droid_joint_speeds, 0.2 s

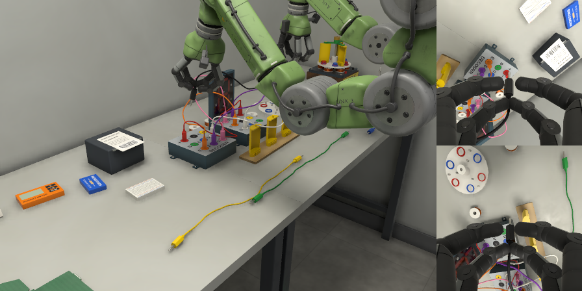R joints 9 -5 82 48 100 165 -68, 531 -288 236, 9 -9 -99, -94 31 -12, 12, tips 18 -14 131, 18 14 130, -18 7 144, -18 -6 144. L joints -7 1 59 75 124 148 -15, 581 122 249, 37 -11 -92, 76 61 23, 12, tips 18 14 131, 18 -14 130, -18 -6 143, -18 6 144. Torso joints 727. Base. Camera -45 869 560, 54 -72 -43, -80 -60 0

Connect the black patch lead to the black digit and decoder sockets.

[0.19, 0.80, -0.25, -0.51, 0.66, 0.02, 0.40, 0.91, 0.000, 0.000, 0.000, 0.000, 0.000, 0.000, 0.000, 0.000, 0.000, 0.000, 0.000, 0.000, 0.09, 0.94, -0.29, -0.91, 0.21, 0.30, 0.13, 0.91, 0.000, 0.000, 0.000, 0.000, 0.000, 0.000, 0.000, 0.000, 0.000, 0.000, 0.000, 0.000, 0.000, 0.000, 0.000, 0.00]
